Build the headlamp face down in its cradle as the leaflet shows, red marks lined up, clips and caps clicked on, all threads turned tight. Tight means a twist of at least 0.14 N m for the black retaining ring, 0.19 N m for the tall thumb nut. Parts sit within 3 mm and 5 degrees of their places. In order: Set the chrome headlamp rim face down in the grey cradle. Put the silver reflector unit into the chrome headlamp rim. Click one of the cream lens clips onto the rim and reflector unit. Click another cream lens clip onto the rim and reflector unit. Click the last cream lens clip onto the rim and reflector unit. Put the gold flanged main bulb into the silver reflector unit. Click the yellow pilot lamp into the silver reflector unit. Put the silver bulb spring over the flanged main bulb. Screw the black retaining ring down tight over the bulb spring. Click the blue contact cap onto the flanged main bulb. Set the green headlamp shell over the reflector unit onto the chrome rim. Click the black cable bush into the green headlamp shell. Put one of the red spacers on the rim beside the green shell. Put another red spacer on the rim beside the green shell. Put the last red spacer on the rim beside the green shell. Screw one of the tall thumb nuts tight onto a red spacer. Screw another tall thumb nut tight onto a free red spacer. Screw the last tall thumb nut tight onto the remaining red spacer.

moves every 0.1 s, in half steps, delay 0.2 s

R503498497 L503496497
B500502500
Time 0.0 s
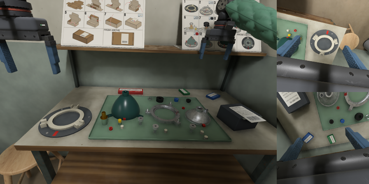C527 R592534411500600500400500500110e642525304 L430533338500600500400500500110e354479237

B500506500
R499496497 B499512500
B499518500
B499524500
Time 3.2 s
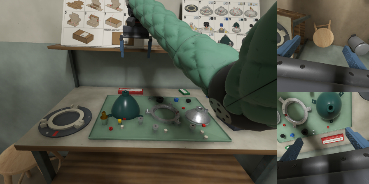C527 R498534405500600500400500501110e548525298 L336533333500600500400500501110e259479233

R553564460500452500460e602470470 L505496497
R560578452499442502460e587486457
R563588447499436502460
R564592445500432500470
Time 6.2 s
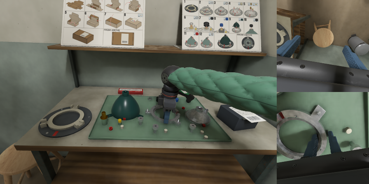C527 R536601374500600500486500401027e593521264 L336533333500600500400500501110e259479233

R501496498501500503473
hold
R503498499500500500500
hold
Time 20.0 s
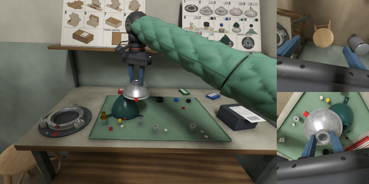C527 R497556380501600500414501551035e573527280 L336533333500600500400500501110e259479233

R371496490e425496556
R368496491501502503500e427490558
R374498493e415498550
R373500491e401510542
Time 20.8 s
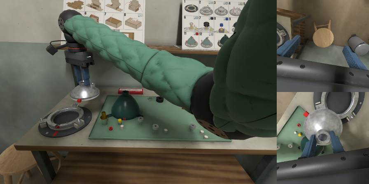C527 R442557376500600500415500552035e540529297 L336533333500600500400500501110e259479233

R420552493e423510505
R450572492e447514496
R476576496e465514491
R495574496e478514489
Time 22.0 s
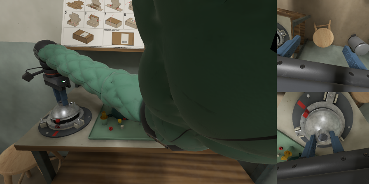C527 R419581375500600500415500553035e518535297 L336533333500600500400500501110e259480233

R501518496
R501516498502500501500
R501518498
R503516499
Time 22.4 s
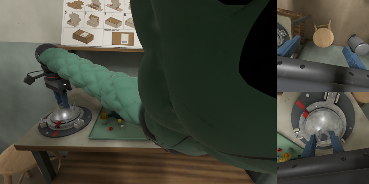C527 R419584375500600500415500553035e518536296 L336533333500600500400500501110e259480233

R503512497
hold
hold
R503498497
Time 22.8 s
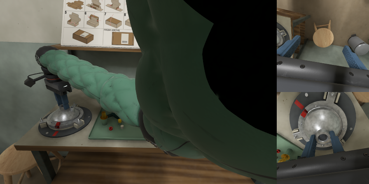C527 R419586375500600501415500553035e518536295 L336533333500600500400500501110e259480233

R503484497
R501470496
R501462496
R501472496
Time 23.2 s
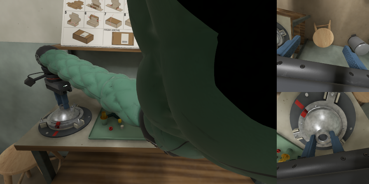C527 R419585375500600500415500553035e518536295 L336533334500600500400500501110e259480233

R503486497
hold
hold
R500496500505500497500
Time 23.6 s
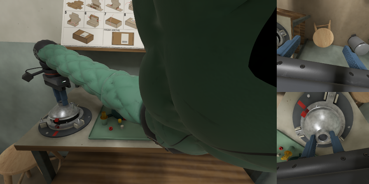C527 R419581374500600500415500553035e519535296 L336533333500600500400500501110e259479233

R500496500508500494500
R499496497511500493500
R501496498511502493500
R501496498508502496500e493492510
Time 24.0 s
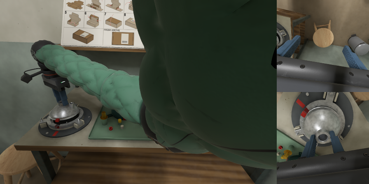C527 R419581375503600504415500553035e519535296 L336533333500600500400500501110e259480233

hold
hold
R503506497500500500500
R503514497
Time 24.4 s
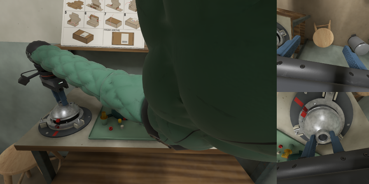C527 R419581375505599509415500553035e519535297 L336533333500600500400500501110e259480233

R503518497
R501516498
R501516498
R503514499
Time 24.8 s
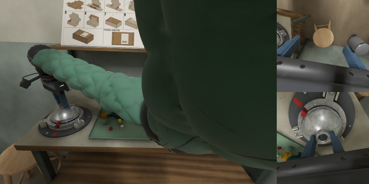C527 R419585375505599509415500553035e519535296 L336533333500600500400500501110e259480233

R501512496
hold
hold
R501498496
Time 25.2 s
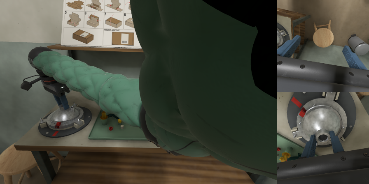C527 R419586375506599509416500554035e518536295 L336533333500600500400500501110e259480233

R501484496
R501470496
R501462496
R503472497
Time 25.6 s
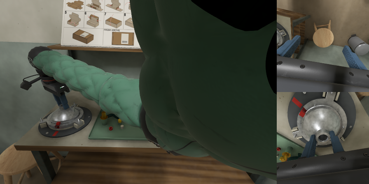C527 R419585375505599509415500553035e518536295 L336533334500600500400500501110e259480233

hold
hold
R501496498
hold
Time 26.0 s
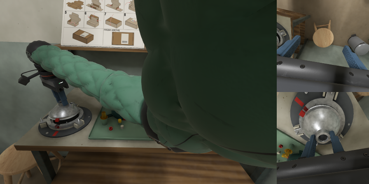C527 R419581375505599509415500553035e519535296 L336533333500600500400500501110e259480233

R501496498505500497500
R501494498511500493500
R501494498511500493500
R501494498510502495500
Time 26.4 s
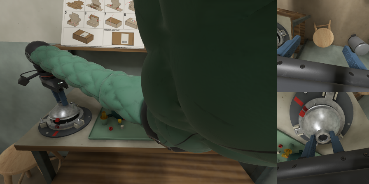C527 R419581375507599511415500553035e519535296 L336533333500600500400500501110e259480233

R501498498506502496500e490492511
hold
R503496499500500500500
hold
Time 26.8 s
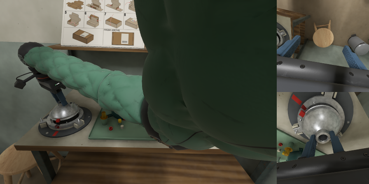C527 R418581375511598517416500554035e519535297 L336533333500600500400500501110e259480233

hold
R503494499
R503500499
R503510499
R503518497
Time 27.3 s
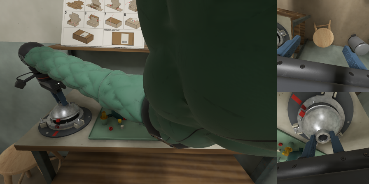C527 R418581375511598516416500554035e519534297 L336533333500600500400500501110e259480233

R503518497
R501516496
R501516498
R501512498502500501500
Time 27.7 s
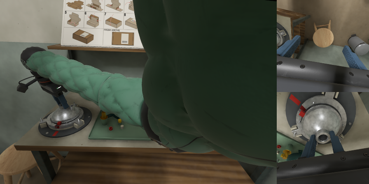C527 R419585375511598516416500554035e519535296 L336533333500600500400500501110e259480233

hold
hold
hold
R501496496
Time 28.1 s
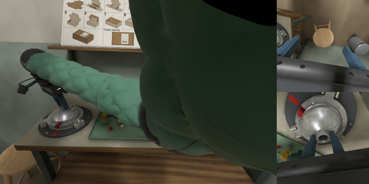C527 R419586375512598517416501554035e518535296 L336533333500600500400500501110e259480233

R501482496
R501468498
R503462499
R503472497
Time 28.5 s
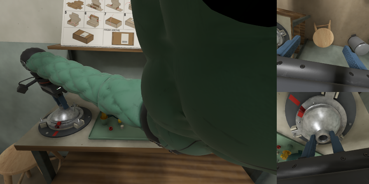C527 R419585375511598517416500554035e519536296 L336533334500600500400500501110e259480233

hold
hold
R501496498
hold
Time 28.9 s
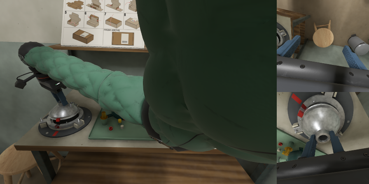C527 R419581375511598517416500554035e519535296 L336533333500600500400500501110e259480233

R501496498503506497500
R501496498508512494500
R501496496511516493500e479494508
R503496497509514492500
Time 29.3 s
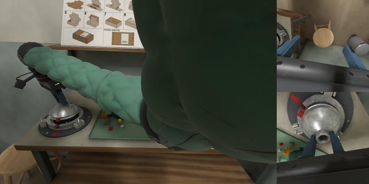C527 R418581375513598518417500556035e519535297 L336533333500600500400500501110e259480233

R503496499506508496500
hold
hold
hold
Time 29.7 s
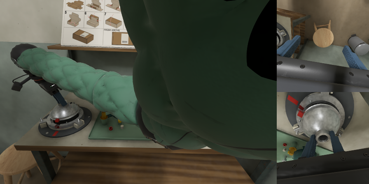C527 R418581375518596522422500563035e517535297 L336533333500600500400500501110e259480233

R503504497500502500500
R503514497
R503518497
R503516499
R503516499
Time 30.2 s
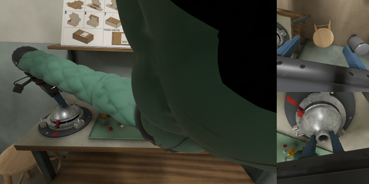C527 R419583375518596522423500564035e517535296 L336533333500600500400500501110e259480233

R503516499
hold
R501500496
R501500496
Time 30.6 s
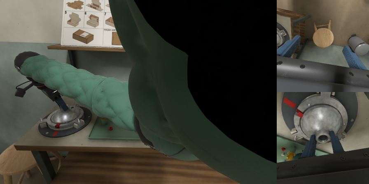C527 R419587375518596522423500564035e516536295 L336533333500600500400500501110e259480233

hold
R503500499498500499510
R503500499498500499508
hold
hold
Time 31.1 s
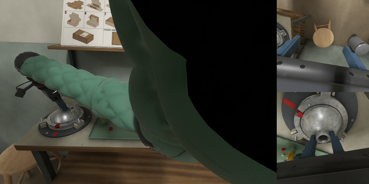C527 R419587375518596522423500564035e516537295 L336533333500600500400500501110e259480233

hold
hold
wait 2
R501476496
R508456496501498503500
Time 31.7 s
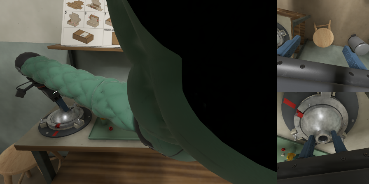C527 R419588375518596521423500564043e516537295 L336533333500600500400500501110e259480233

R538452491499488504500e541488509
R579464483492478506500e582486501
R605480479489470507500e605488487
R619492475487466506483e615486476
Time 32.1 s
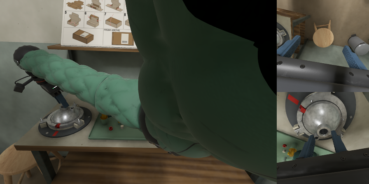C527 R422581374516596522421499561043e521536295 L336533333500600500400500501110e259480233

R622500472487464506500e614482473
R624500475486464506500e612476473
R619502475486464506500e603472472
R622502474484464503500e600466471
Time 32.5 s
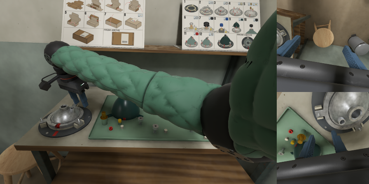C527 R445579370507598517409500541037e546533290 L336533333500600500400500501110e259480233

R617506475484466503500e591466472
R615514476485466501500e583466472
R593536479489474503500e556478476
R573556483491480501500
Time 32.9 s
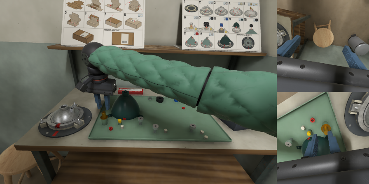C527 R470580365501600507401500516026e569526283 L336533333500600500400500501110e259479233

R541564490494488500500
R518556495498494499500
R505534497
R501510496
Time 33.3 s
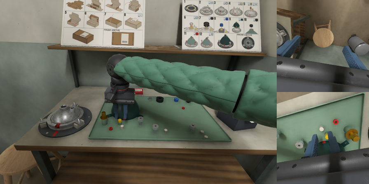C527 R485590363499600500400499500026e579523278 L336533333500600500400500501110e259479233

hold
hold
R503510499
R503524499
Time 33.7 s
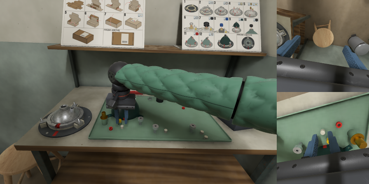C527 R486595362500600500400500500026e578524277 L336533333500600500400500501110e259479233

R503530499
R502526501500500500500
R503514499
hold
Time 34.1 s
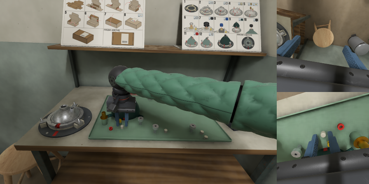C527 R486599362500600500400500500026e577526276 L336533333500600500400500501110e259479233

hold
R501498498500500500474
hold
hold
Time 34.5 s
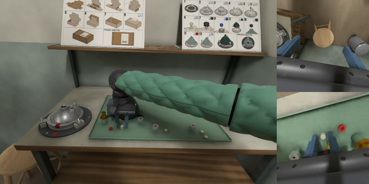C527 R486601363500600500400500500026e577526276 L336533333500600500400500501110e259479233

hold
hold
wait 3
R503470497
R499438497
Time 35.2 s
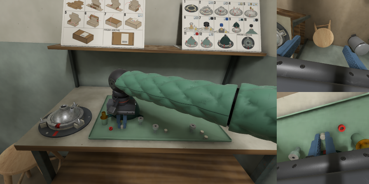C527 R486602363500600500400500500013e576526276 L336533333500600500400500501110e259479233

R477408499500504500500
R451402497500508500500e477488539
R415426496500514500500e445504545
R388460496500520500500e416524546
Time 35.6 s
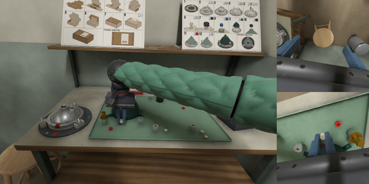C527 R484591362500600500400500501013e578524278 L336533333500600500400500501110e259479233

R371488496500522500500e394536544
R369500496500522500500e387536539
R369504496500522500500e384534534
R373504495500522500500e383530532
